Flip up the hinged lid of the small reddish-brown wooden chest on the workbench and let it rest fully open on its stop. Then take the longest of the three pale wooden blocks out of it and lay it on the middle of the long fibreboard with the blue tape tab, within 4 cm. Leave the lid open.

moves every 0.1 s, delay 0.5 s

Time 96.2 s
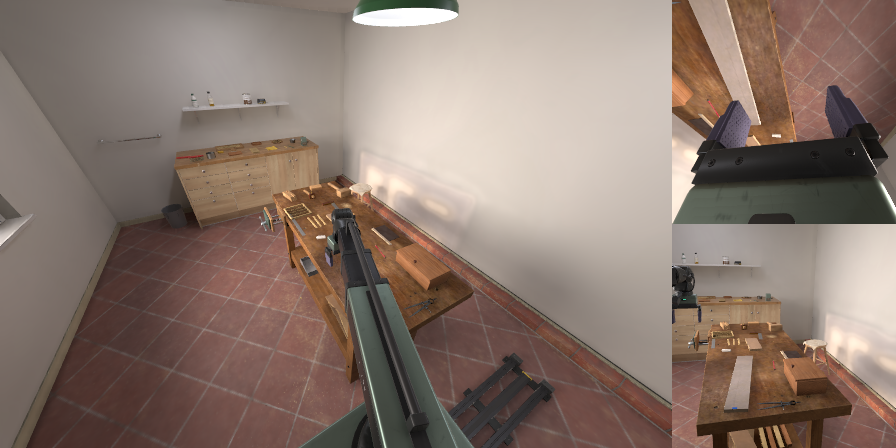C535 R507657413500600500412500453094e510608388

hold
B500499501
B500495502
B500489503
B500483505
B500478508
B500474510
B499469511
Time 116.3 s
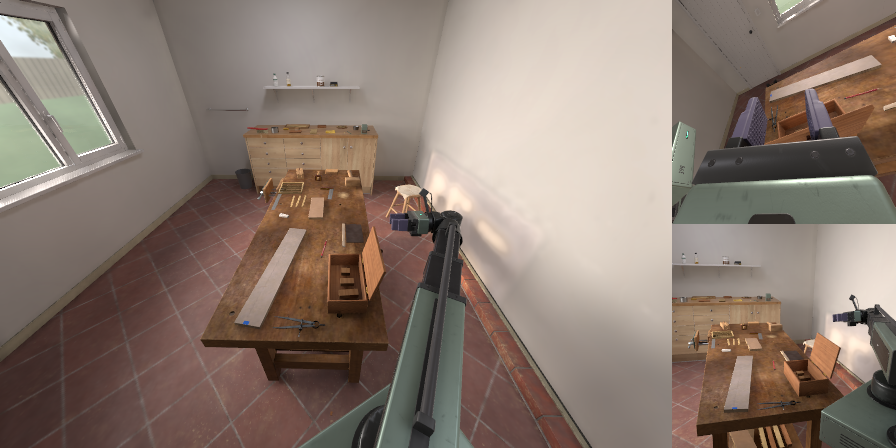C535 R549611411401506511513525596049e586608384

R453517492501498490500
R453520491501498488500
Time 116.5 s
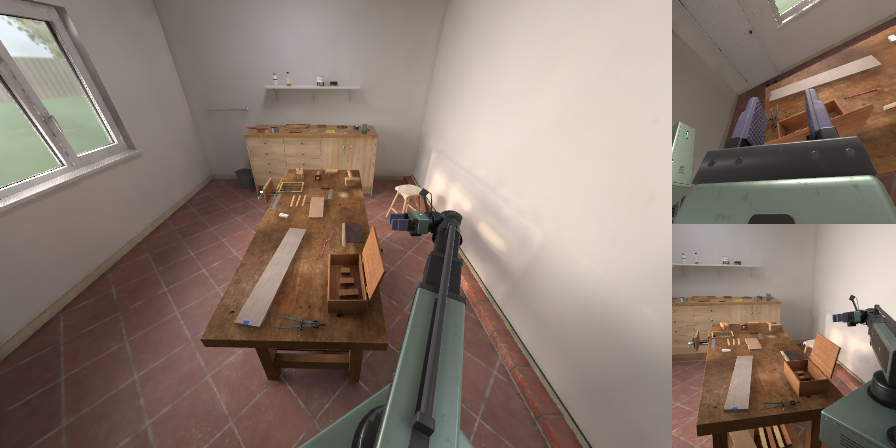C535 R549611411401506511513525596049e586608384

R455523491501497486500
R458526491502497484500
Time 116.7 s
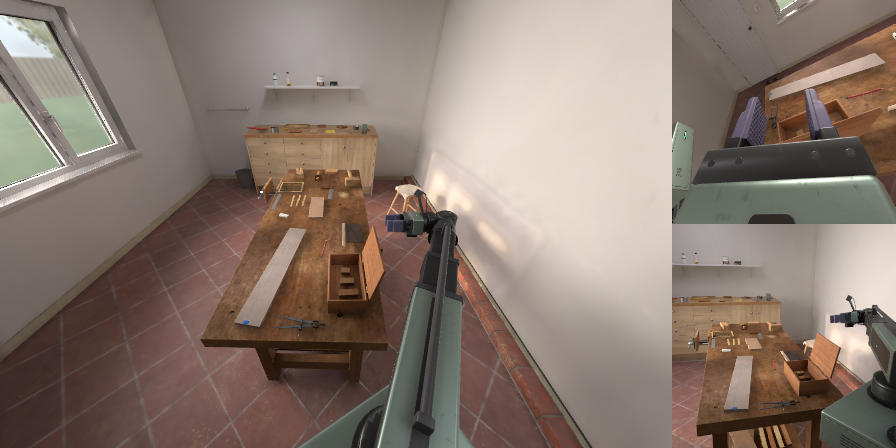C535 R543612411401509511512525596049e581608383

R463527491502496483500
R469527491502496483500
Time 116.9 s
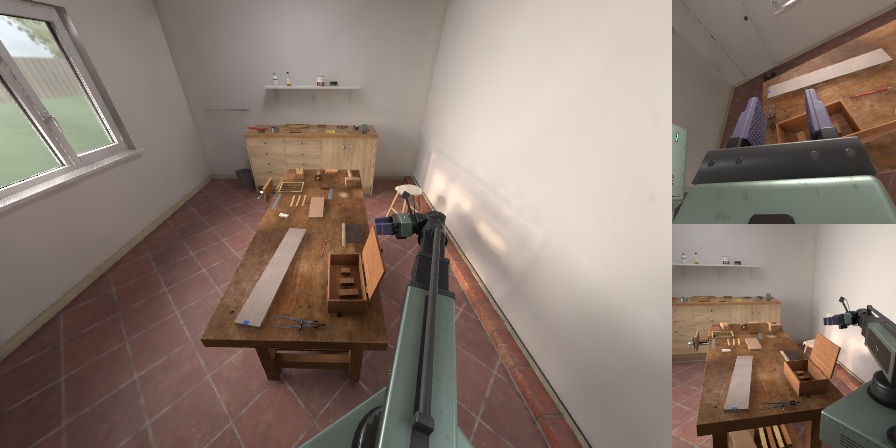C535 R533615409401515509512523596049e572608382

R476527492502496482500
R481526493502497482500
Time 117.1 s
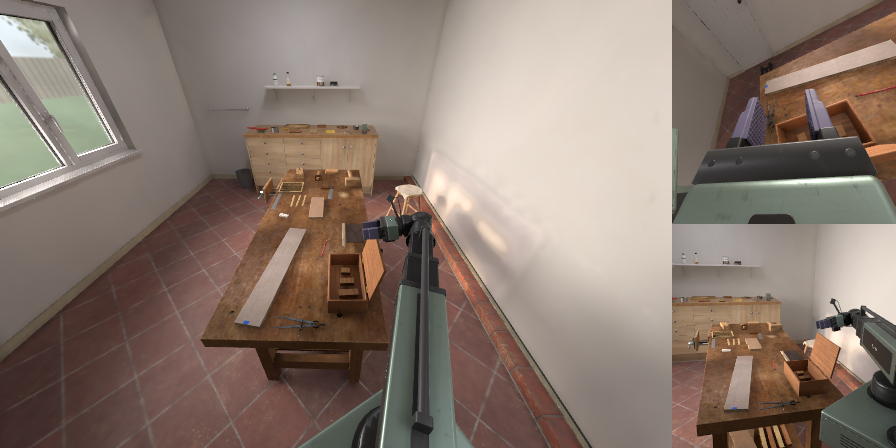C535 R522619407403523508513522597049e562608380

R487525494502497482500
R491523495502496482500
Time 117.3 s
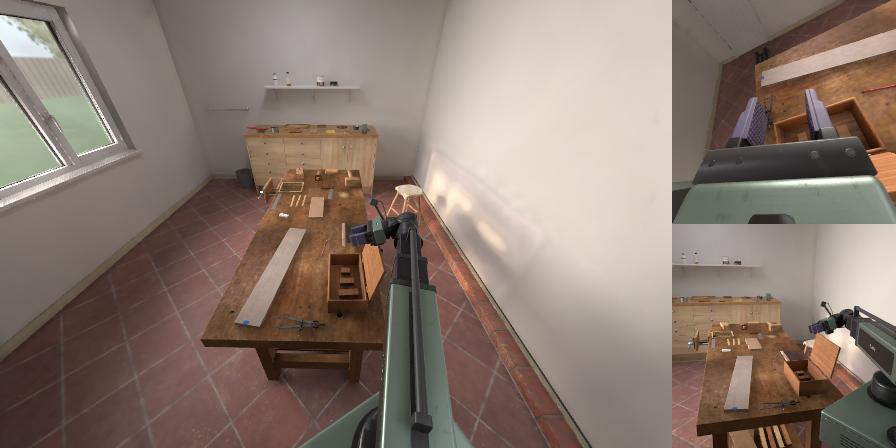C535 R513625405406534505513519597049e553608378

R495522495502496483500
R499520496502496483500
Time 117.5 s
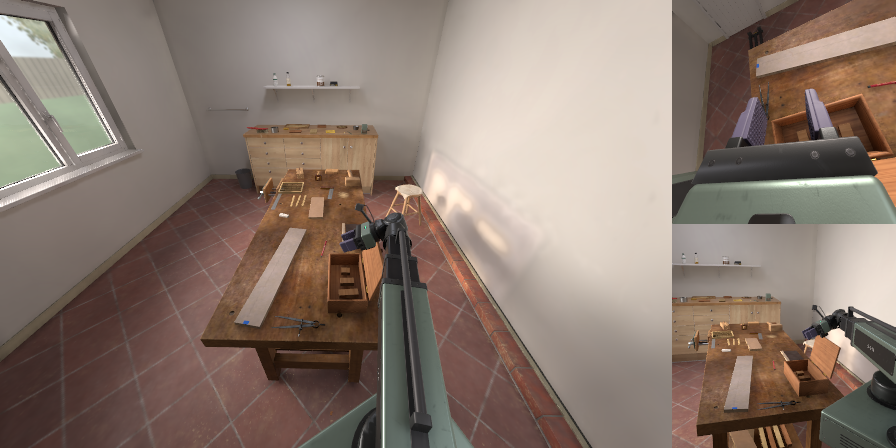C535 R506630404411546503512516598049e545608377

R502519497501496482500
R505517497501497482500
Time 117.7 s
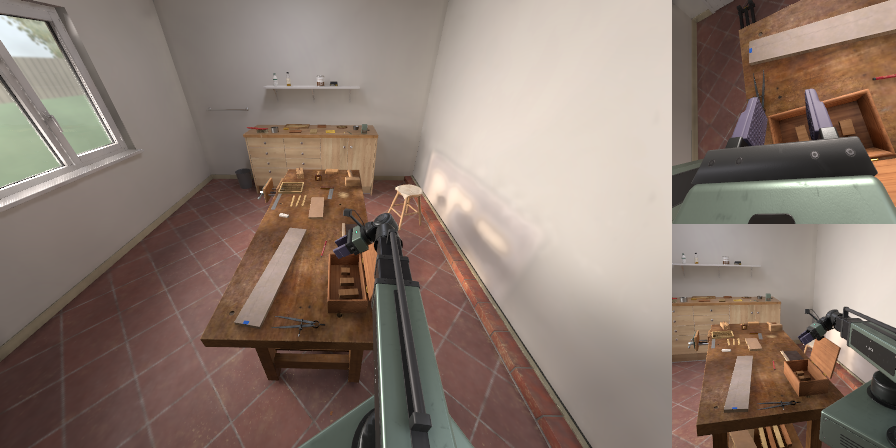C535 R501636402419558502511513599049e538608376

R508515497502497482500
R510513498502496482500
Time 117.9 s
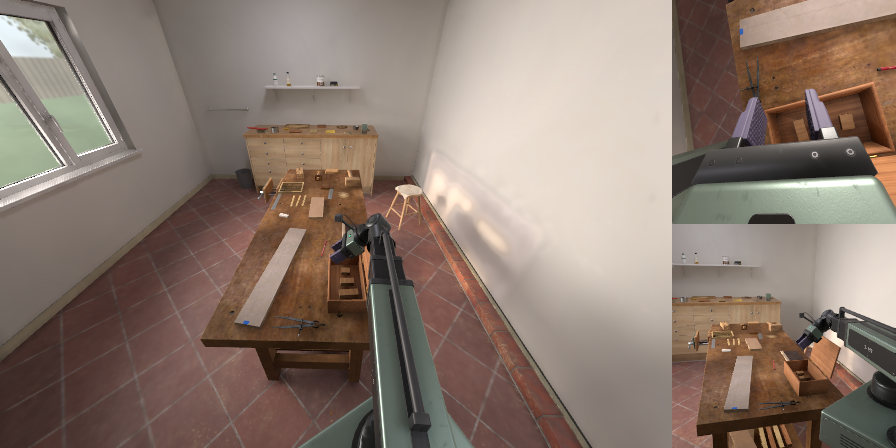C535 R499641401427568500510510599049e533608376

R512511500502496482500
R513510500502496483500
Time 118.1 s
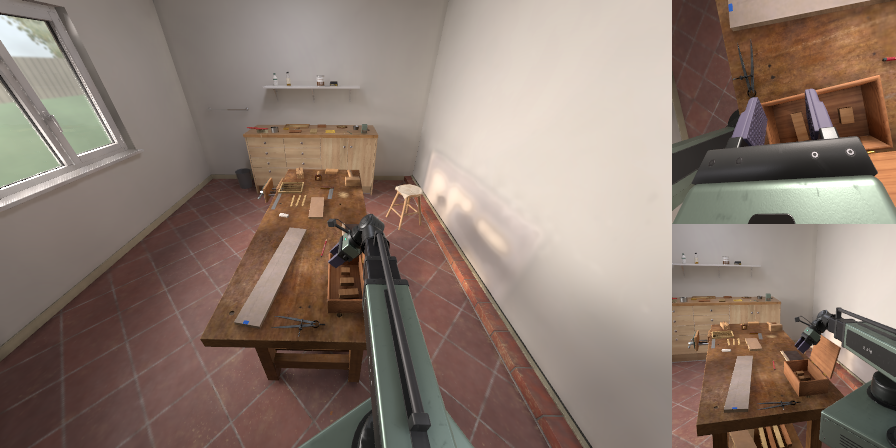C535 R499645400436577499508508599049e529608375

R515508500502496483500
R517506501502496483500
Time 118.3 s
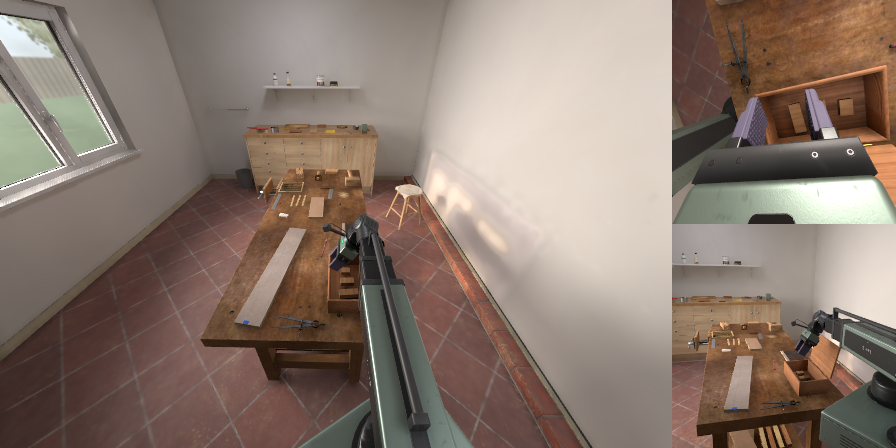C535 R500649399448585498506506600049e525608375

R516504501501497484500
R514502501501498487500
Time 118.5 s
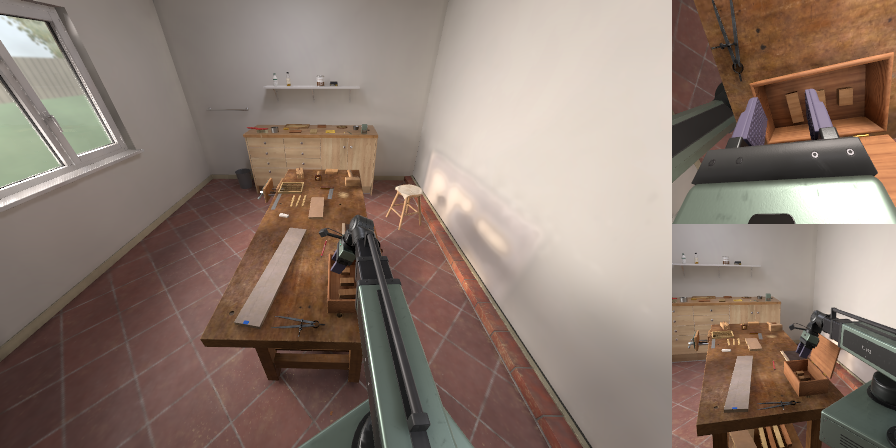C535 R502652399460592498504504600049e522608375

R510500501501498491500
R505500500501499495500
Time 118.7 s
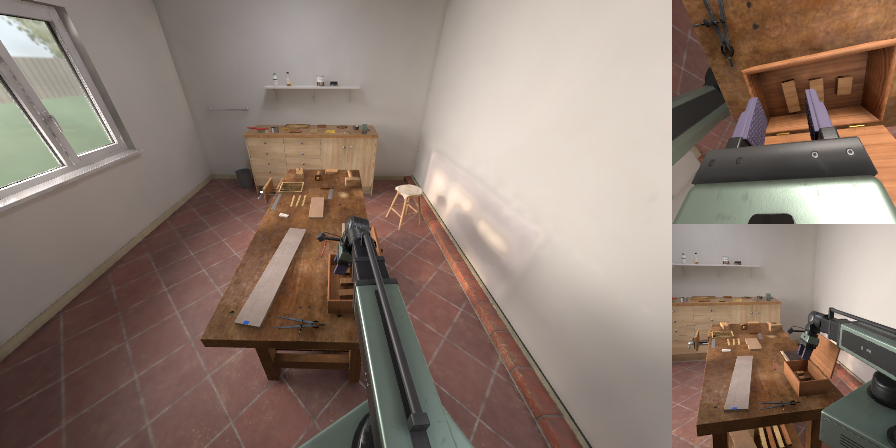C535 R505655399472596498501502600049e520608374

R502500500
hold
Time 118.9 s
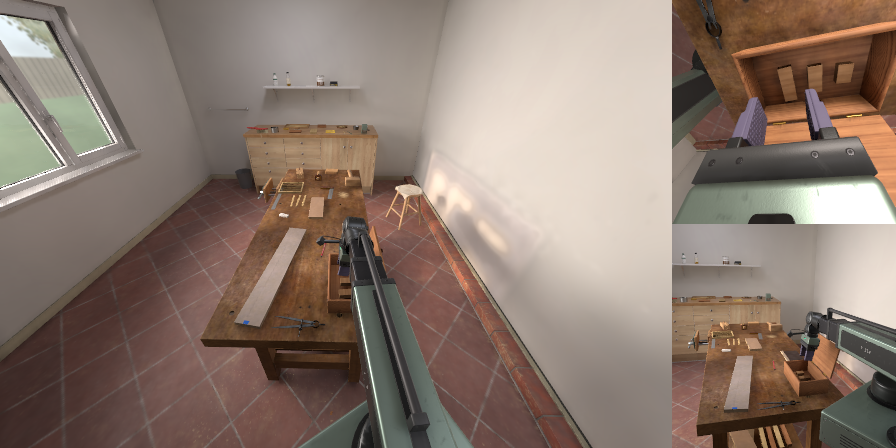C535 R509656399485599499498501600049e518608374

R500500500
hold
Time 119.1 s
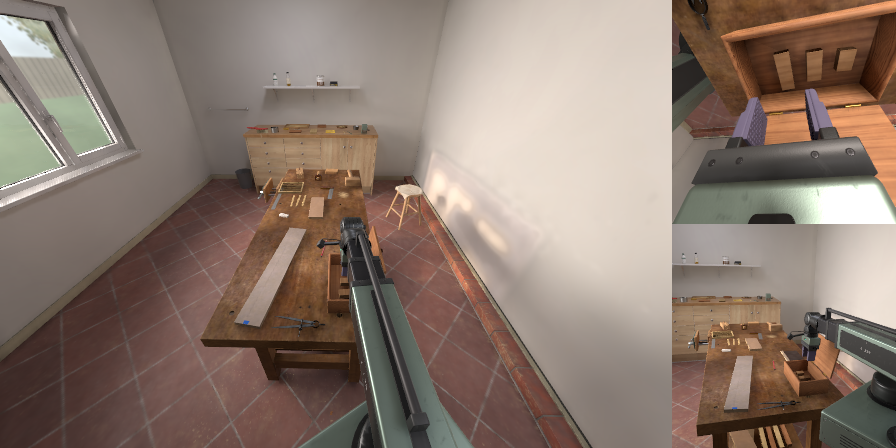C535 R512657399495600500496500600049e517608374

hold
R500504500e499504501
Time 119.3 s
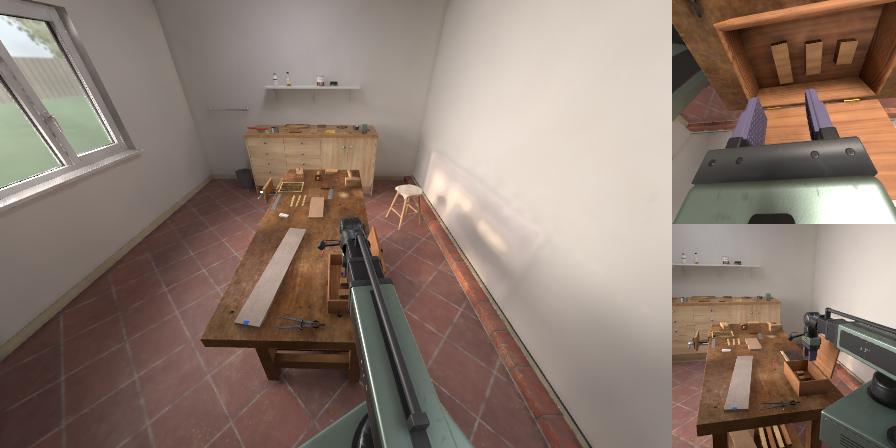C535 R513657399500600500495500600049e516608374

R500510500e499510501
R500516500e499516501
R500522500e500519501
R500527500e500521501
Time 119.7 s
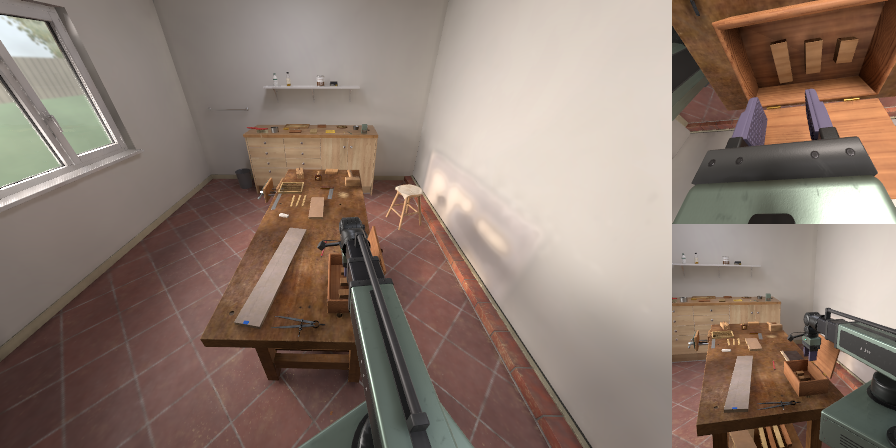C535 R513657399500600500495500600049e516608374

R500529500e499522501
R500528500e499521501
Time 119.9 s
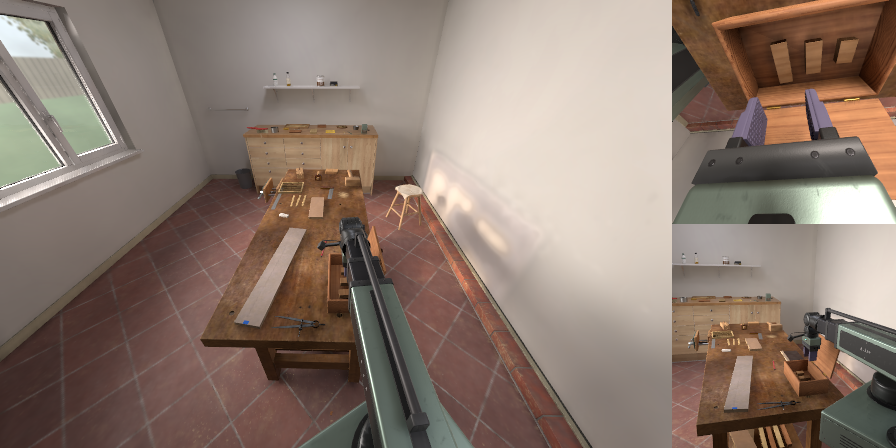C535 R513657399500600500495500600049e516608374

R500528500e499521501
R500529500e499521501
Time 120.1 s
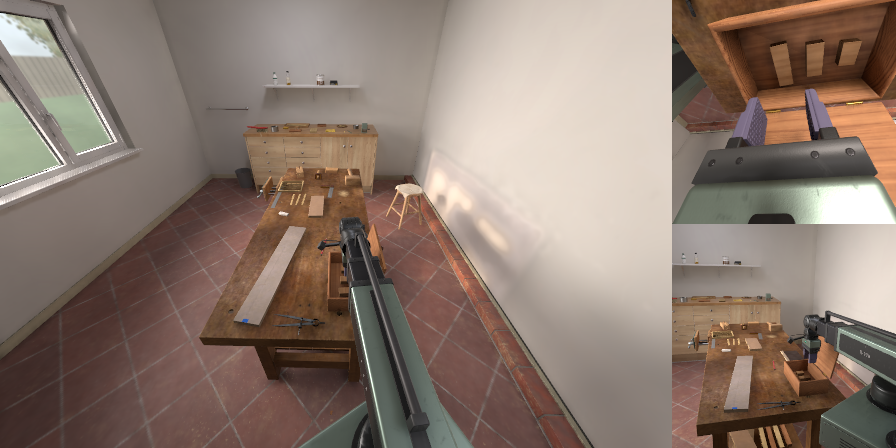C535 R513657399500600500495500600049e516608374

R500529500e500521501
R500528500e500521501
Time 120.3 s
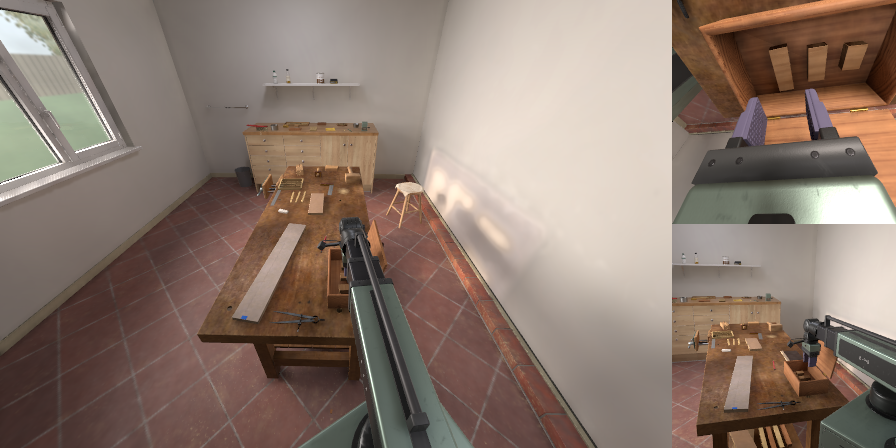C535 R513657399500600500495500600049e516608374

R500528500e499521501
R500528500e499521501
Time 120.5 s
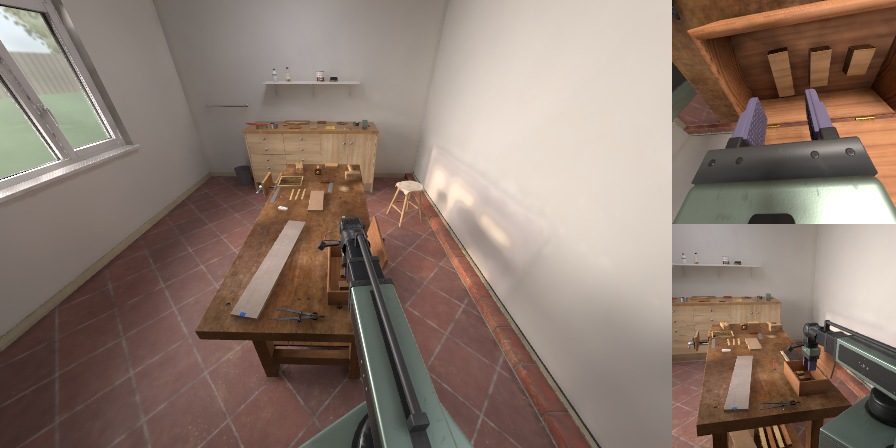C535 R513657399500600500495500600049e516608374

R500526500e499521501
R500522500e500521501
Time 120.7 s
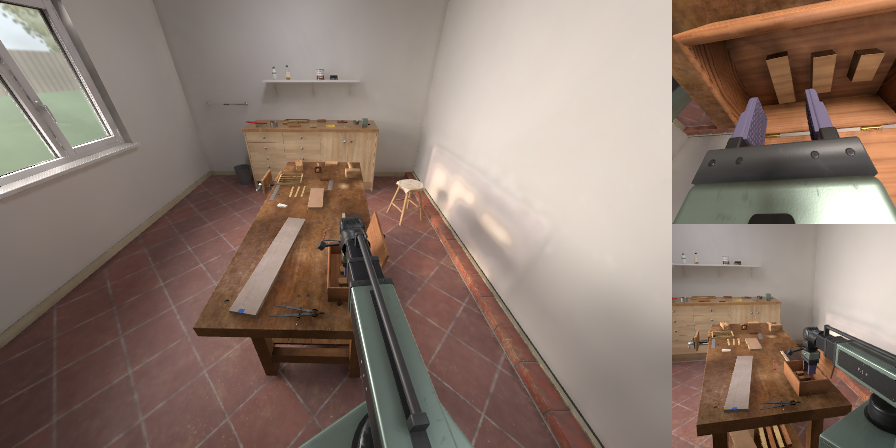C535 R513657399500600500495500600049e516608374

R500515500e500515501
R500505500
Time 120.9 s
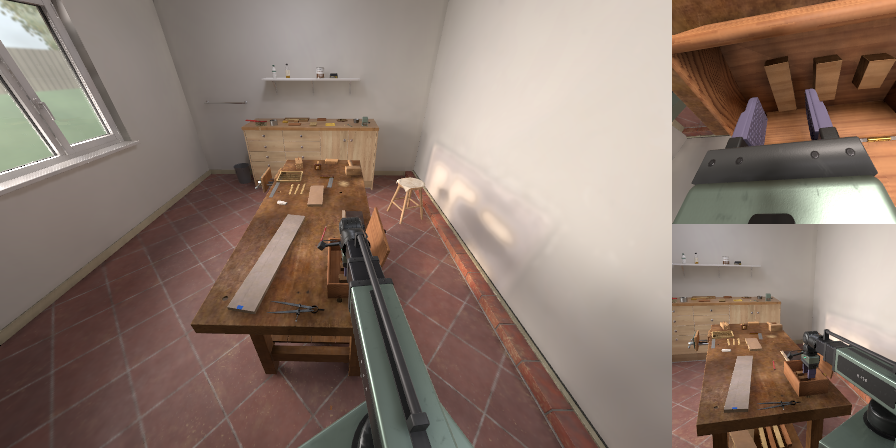C535 R513657399500600500495500600049e516608374

hold
hold
